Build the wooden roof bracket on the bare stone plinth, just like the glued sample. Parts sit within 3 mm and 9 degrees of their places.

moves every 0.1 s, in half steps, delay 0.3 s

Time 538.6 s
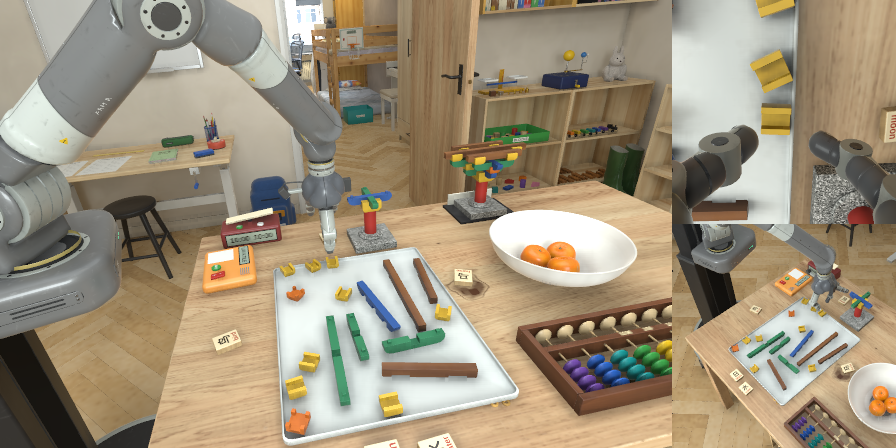C527 R483614460499600504486496599038t500468676i530625657m500530678r470624657e441484392

hold
hold
hold
R500510500
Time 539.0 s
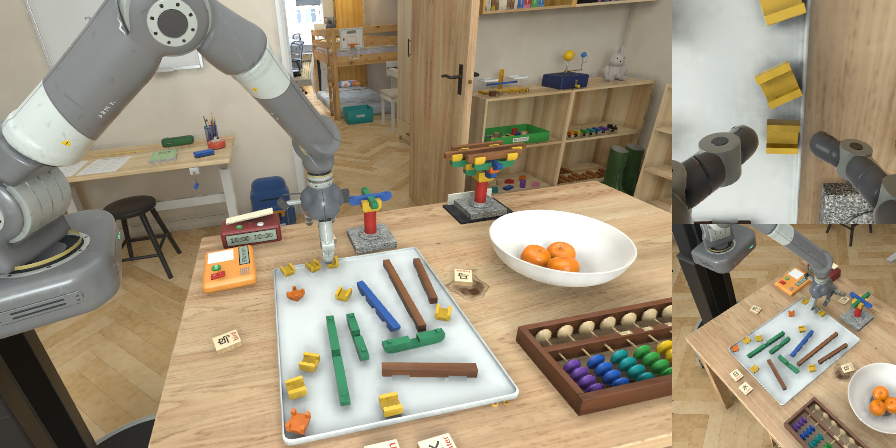C527 R482619459499600504486496599038t500468676i530625657m500530678r470624657e442486393

R501522502
R501528502
R501526502t500505500m500496500
R500520500t500506500m500490500
R500514500
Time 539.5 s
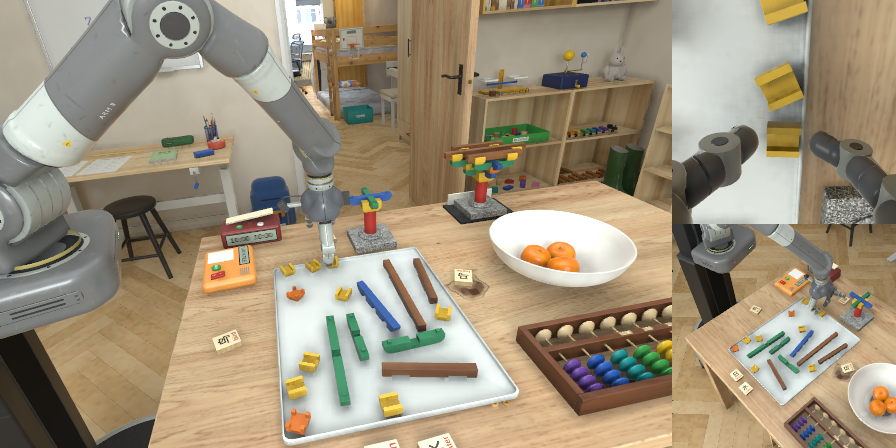C527 R482621459499600504486496599038t500468676i530625657m500530678r470624657e443487393

R500508500t500506500m500495500
Rt500504499m500496499
Rt500510497i500495504m500486495r500497502
Rt500516494i500493506m500476490r500493506
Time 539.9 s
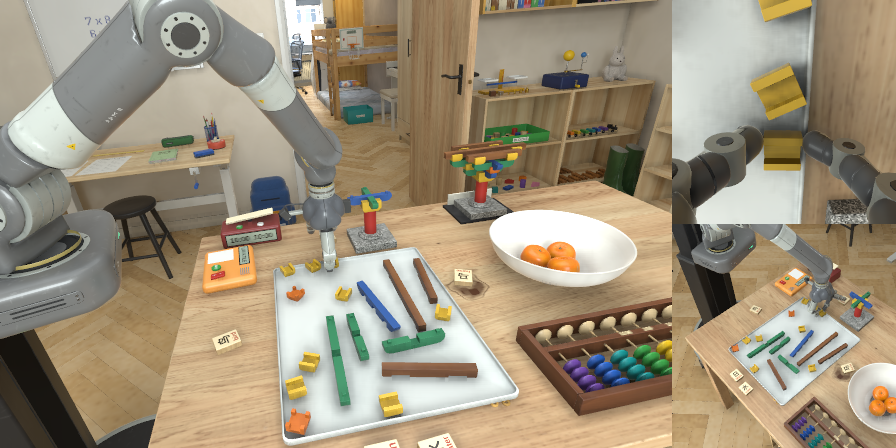C527 R483626459499600504486496599028t500472676i530625657m500523678r470624657e445489395

Rt500516494i500493506m500475490r500492507
Rt500516494i500492506m500475490r500492506
R499496498t500516494i500492506m500474490r500492506
R499478498i500492506r500492506
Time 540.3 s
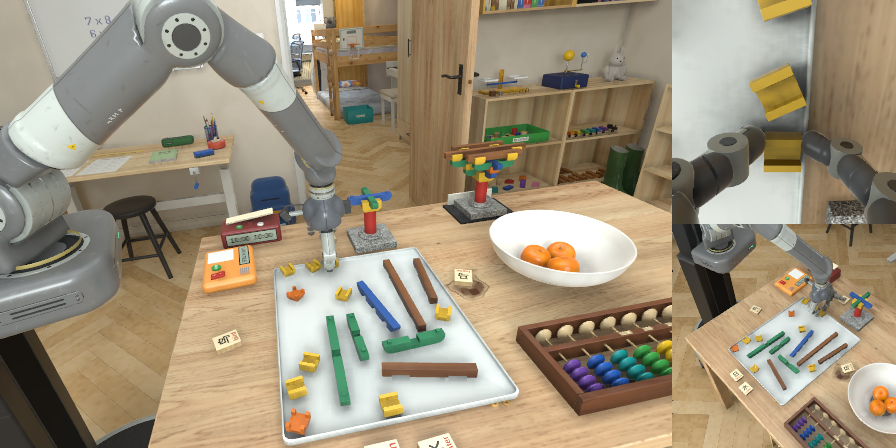C527 R483626459499600504486496599025t500474676i530621660m500522678r470621660e445490395

R501454502i500492505r500492505
R502426504i500492505r500492505e474466485
R506402503i500492505r500496502e465458480
R517388511i500492505r500495503e464458488
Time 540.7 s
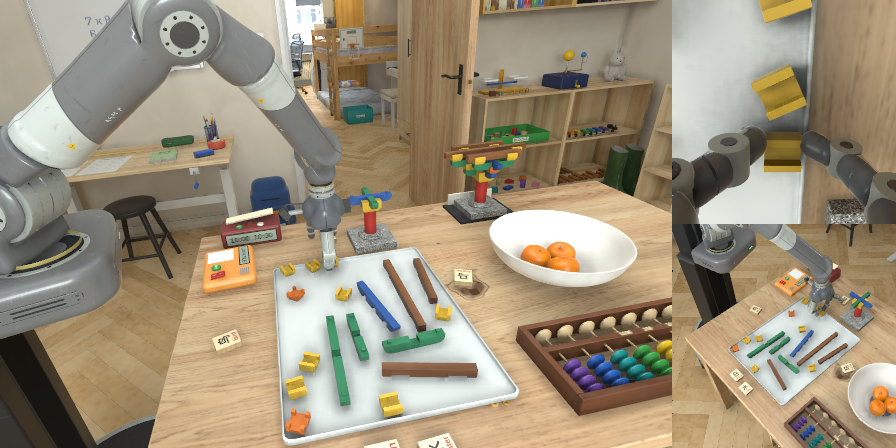C527 R482624459499600504486496599024t500475676i530612667m500522678r470612667e444488394

R529384521500498500500e472470499
R550392534m500475490r500495503e489488513
R565406545498498501500e509510529
R578442556498498501500
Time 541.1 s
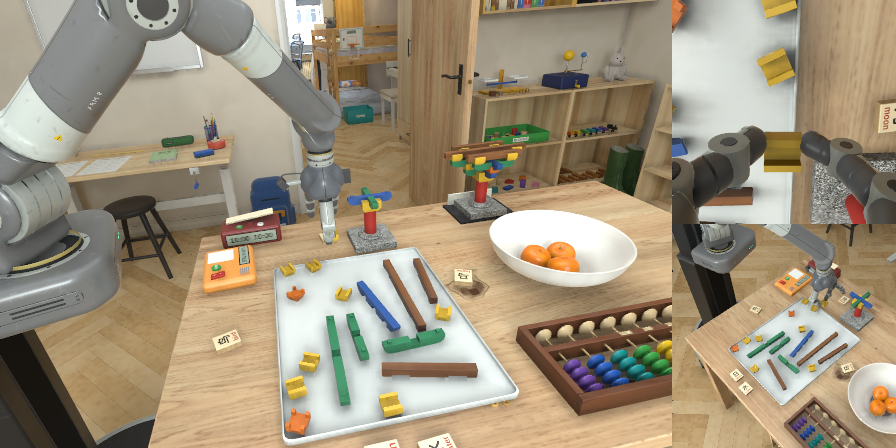C527 R484604460500600505486495599024t500475676i530603673m500522678r470605672e437479391

R585476561500498500500
R578504553500498500500
R561518542
R537526526
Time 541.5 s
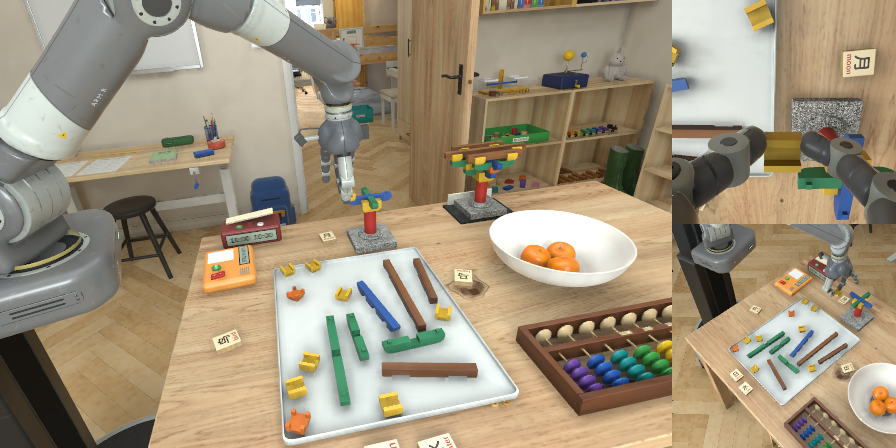C527 R498584470500600504484496599024t500475676i530599675m500522678r470600674e438481396

R516528512
R505518502
hold
hold
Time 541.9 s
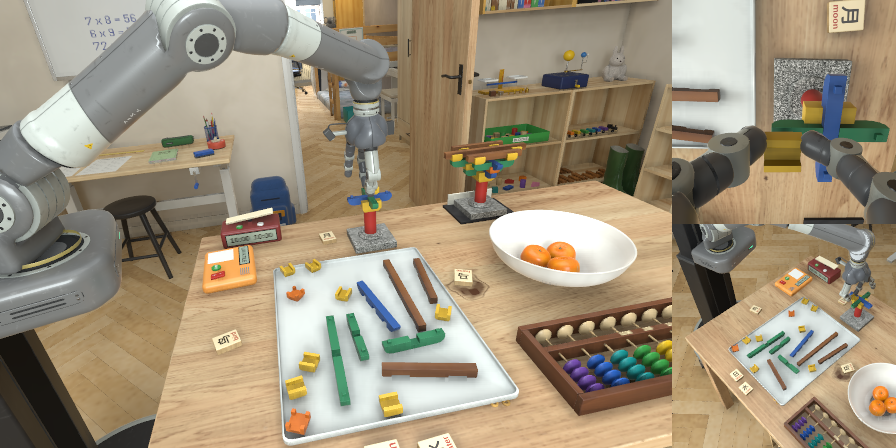C527 R511586479499600504483496598024t500475676i530599675m500522678r470600674e446493407

hold
R500504500501498497500
R498508501503498496500
R498510501
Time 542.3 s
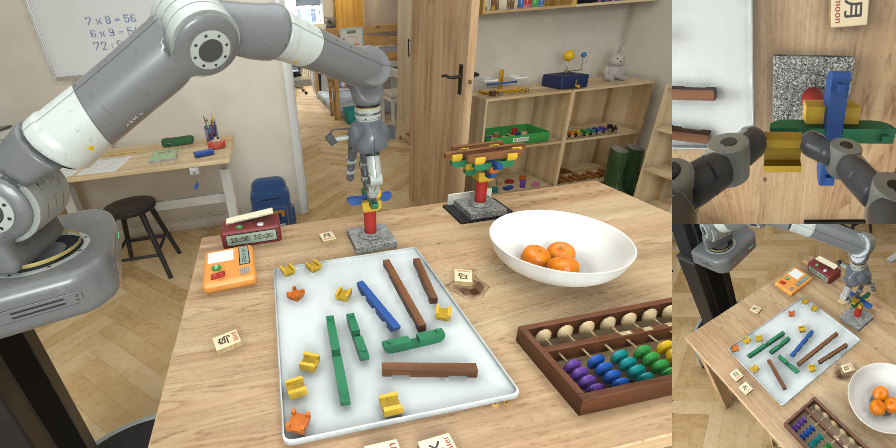C527 R512589479500600504483496598024t500475676i530599675m500522678r470600674e446494407

R501508502
R501508502
R500506500
hold
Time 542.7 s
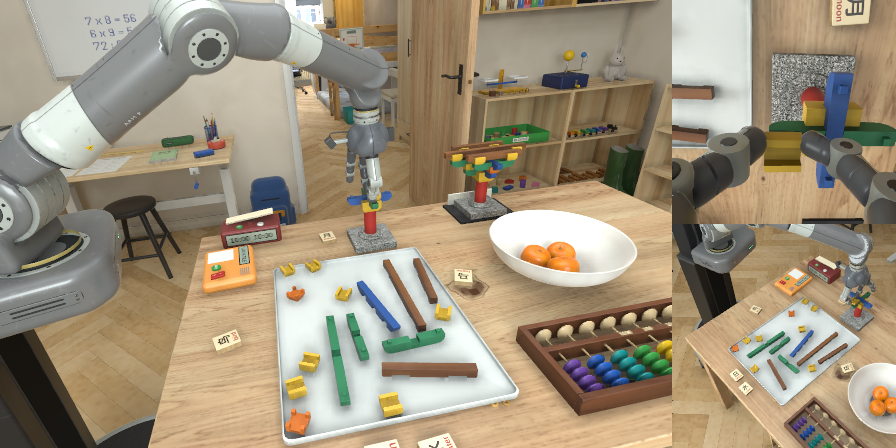C527 R512590479501600505482495598024t500475676i530599675m500522678r470600674e446493406

hold
hold
R500504500499498503500t500508498m500487496
R500506500t500499500m500499500
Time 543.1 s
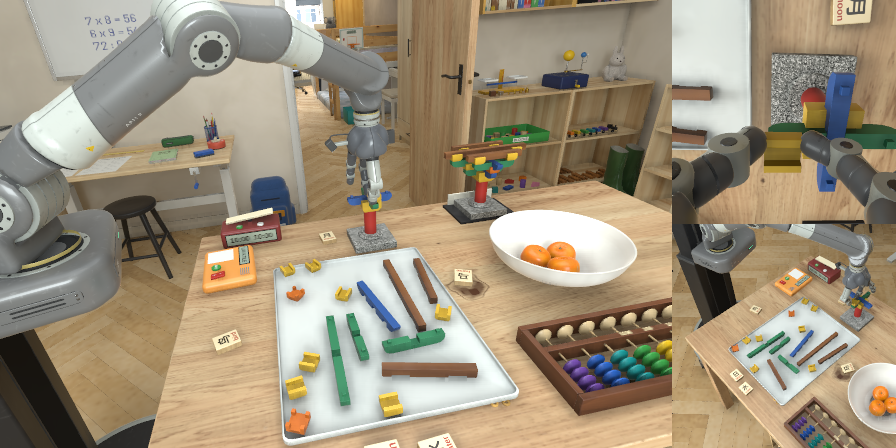C527 R512591479501600505482495598024t500475676i530599675m500522678r470600674e447494406

R500504500499500503500t500498500m500501500
R499500498t500497500m500503500
Rt500497500m500503500
Rm500503500
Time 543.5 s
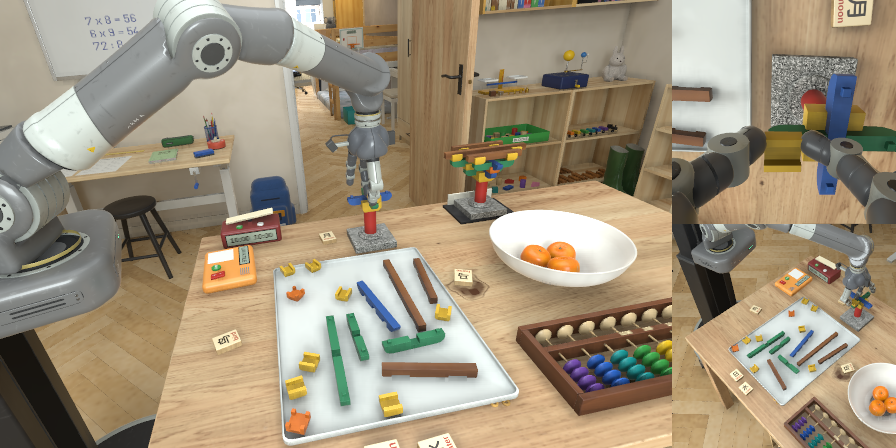C527 R512592480500600505481495598025t500474676i530599675m500523678r470600674e447495407

Ri500505497r500504497
Ri500514491m500502500r500513491
R500496500i500515491r500519487
R500478500i500515490
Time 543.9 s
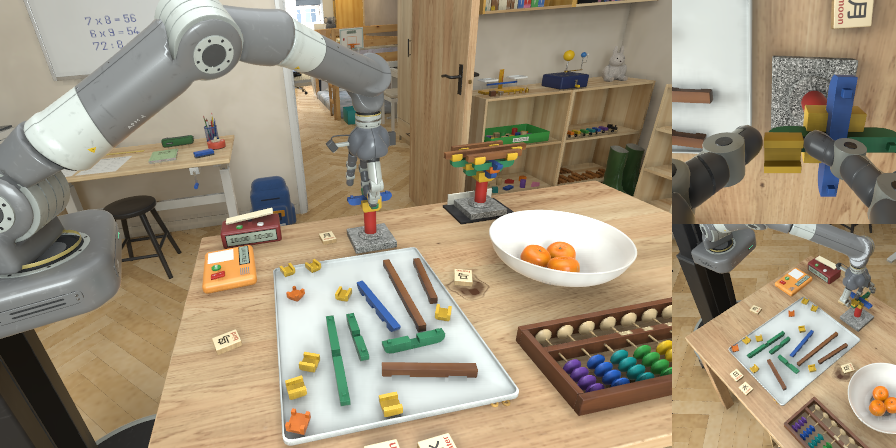C527 R512592479499600505482495598032t500471676i530599675m500526678r470600674e447495407

R495456498500502500500i500513490r500512491
R474440485500514500500i500508493r500508494
R446438467500528500500t500498500i500507494m500502500e459434461
R420458452498542501500
